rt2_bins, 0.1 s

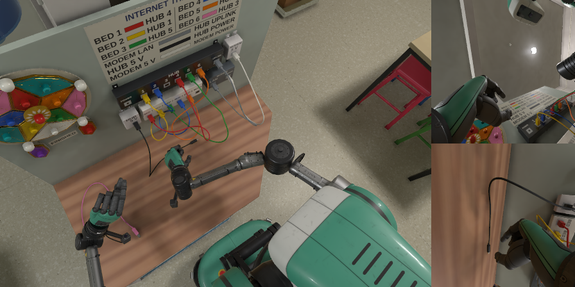R 572 74 78, 27 -73 -63, 89 43 -11, 15, tips 15 26 124, 15 68 126, 7 44 75, -10 40 66, -21 39 60. L 512 311 309, 65 -72 26, 52 17 -84, 17, tips 15 -24 124, 15 -69 126, 7 -43 74, -10 -40 66, -21 -39 59. Base. Camera 237 261 1099, 28 -29 -92, -55 -83 9

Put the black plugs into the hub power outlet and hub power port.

0 134 120 121 131 125 113 215 128 128 128 128 128 128 128 128 128 128 128 128 128 128 128 128 128 128 128 128 128 210 128 128 128 128 128 128 128 128 128 128 128 128 128 128 128 128 128 128
